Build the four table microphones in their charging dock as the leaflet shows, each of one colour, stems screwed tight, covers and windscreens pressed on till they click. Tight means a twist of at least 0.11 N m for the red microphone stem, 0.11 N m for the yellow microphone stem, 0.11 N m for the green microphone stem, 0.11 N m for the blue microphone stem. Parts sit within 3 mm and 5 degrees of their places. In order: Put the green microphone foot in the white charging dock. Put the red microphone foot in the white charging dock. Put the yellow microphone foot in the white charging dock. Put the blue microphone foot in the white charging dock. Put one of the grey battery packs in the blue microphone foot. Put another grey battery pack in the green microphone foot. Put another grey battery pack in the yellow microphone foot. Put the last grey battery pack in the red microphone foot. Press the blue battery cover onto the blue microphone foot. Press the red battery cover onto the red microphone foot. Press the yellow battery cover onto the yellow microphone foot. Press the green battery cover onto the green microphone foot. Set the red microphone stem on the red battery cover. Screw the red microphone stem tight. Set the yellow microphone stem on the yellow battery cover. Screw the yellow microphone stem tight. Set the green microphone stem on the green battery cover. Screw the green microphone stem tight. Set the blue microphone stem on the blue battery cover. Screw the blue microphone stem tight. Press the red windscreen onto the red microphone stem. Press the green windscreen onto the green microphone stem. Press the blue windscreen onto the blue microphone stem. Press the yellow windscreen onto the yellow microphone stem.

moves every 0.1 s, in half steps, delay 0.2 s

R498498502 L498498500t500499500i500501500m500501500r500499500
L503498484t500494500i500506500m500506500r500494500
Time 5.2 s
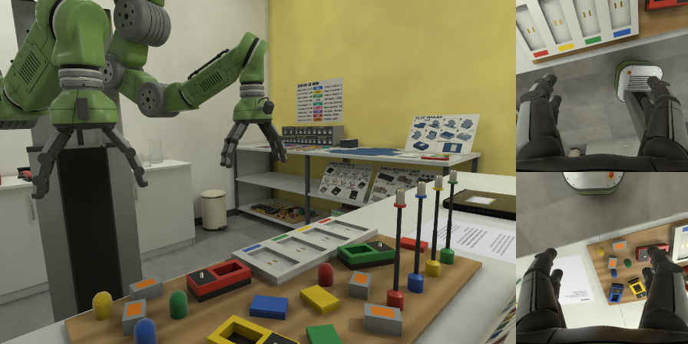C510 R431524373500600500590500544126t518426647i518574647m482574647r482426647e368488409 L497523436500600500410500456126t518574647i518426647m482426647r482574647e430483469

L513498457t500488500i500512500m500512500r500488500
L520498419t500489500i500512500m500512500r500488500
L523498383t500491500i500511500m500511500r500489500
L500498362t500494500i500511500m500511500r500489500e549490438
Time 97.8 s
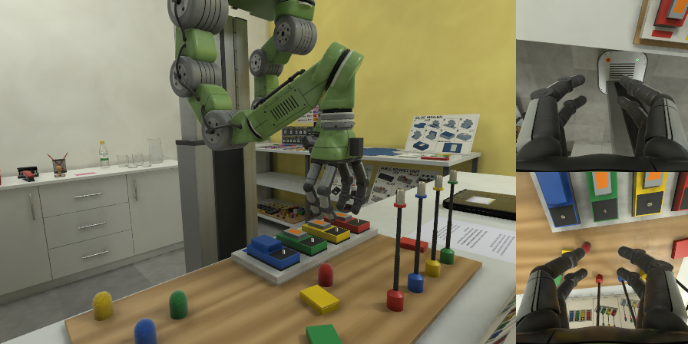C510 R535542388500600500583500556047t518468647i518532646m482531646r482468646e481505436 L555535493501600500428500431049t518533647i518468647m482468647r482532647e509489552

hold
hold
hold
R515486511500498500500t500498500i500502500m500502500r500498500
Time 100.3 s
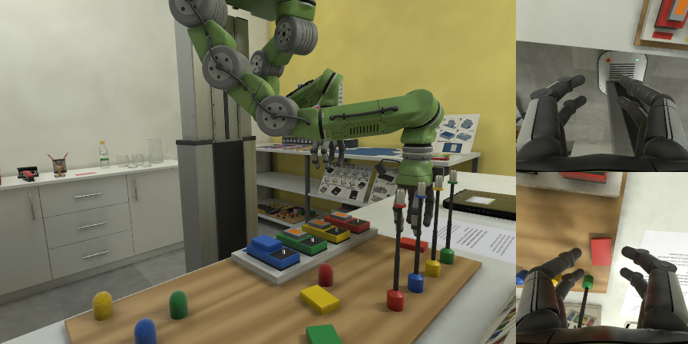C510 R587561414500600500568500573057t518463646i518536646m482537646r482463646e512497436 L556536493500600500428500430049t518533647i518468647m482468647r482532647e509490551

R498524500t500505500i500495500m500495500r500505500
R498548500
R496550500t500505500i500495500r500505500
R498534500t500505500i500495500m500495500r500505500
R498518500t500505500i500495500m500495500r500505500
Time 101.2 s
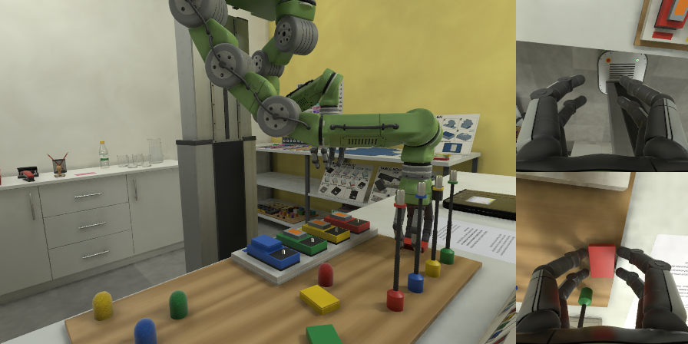C510 R586571414500600500568500573037t518474647i518527647m482527646r482473646e513498435 L556536493500600500428500430049t518533647i518468647m482468647r482532647e509490551

Rt500501500i500499500m500499500r500501500
R498500502t500507498i500489497m500490497r500510497
Rt500514495i500479493m500480493r500520493
Rt500520492i500472489m500473489r500527489
Rt500519493m500474490r500526490
hold
R498498500
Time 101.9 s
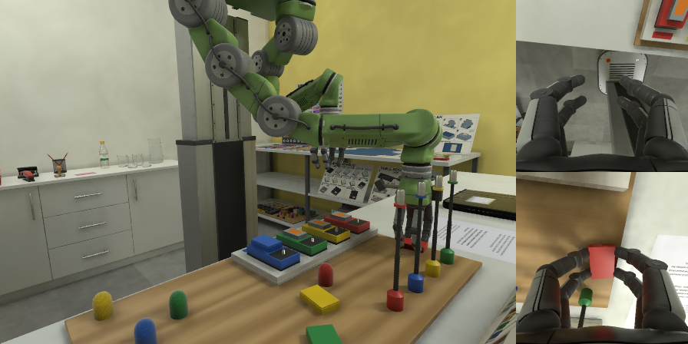C510 R586571414500600500568500573032t518477646i518525646m482524646r482476646e513498435 L556536493500600500428500430049t518533647i518468647m482468647r482532647e509490551

R492488505
R481472515500502500500
R464452527500504500500
R447432542500504500500
R432432553500506500500
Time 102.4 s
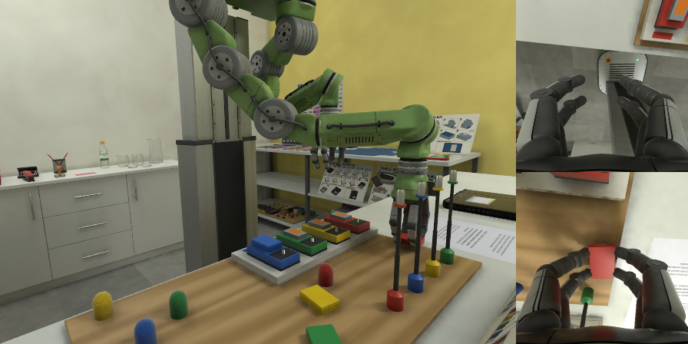C510 R582564418501600500569500572032t518477646i518525646m482524646r482476646e508500437 L556536493500600500428500430049t518533647i518468647m482468647r482532647e509490551

R423446560500508502500
R419468564502508502500
R421486564502508502500
R423498562502508502500
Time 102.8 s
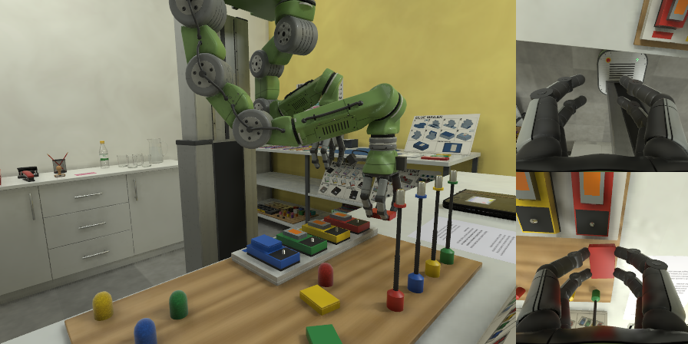C510 R567554431501600500573499569032t518477646i518525646m482524646r482476646e493506443 L556536493500600500428500430049t518533647i518468647m482468647r482532647e509490551

R432502555500506502500
R445508542500504502500
R462520531502504502500
R477522518
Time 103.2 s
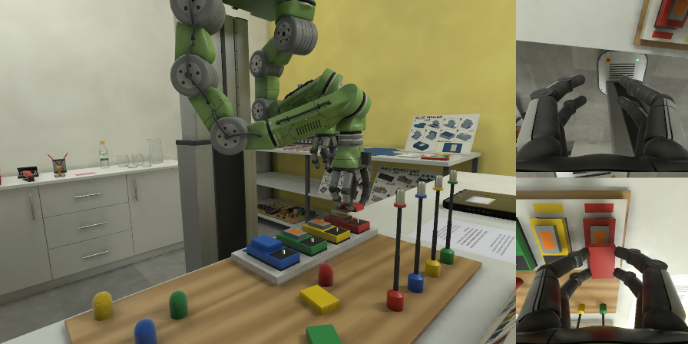C510 R554555441501600499576500565032t518477646i518525646m482524646r482476646e480509448 L556536493500600500428500430049t518533647i518468647m482468647r482532647e509490551

hold
hold
hold
R500502500
